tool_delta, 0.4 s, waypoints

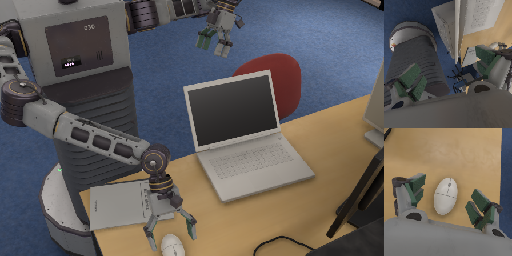R -51 955 685, 19 84 -50, -95 2 -32, 98. L 65 721 1304, -31 86 -40, 49 -21 -85, 112. Camera 1013, 0 63 77, 100 0 0

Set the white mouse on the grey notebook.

R494504522500500501447 L500500500
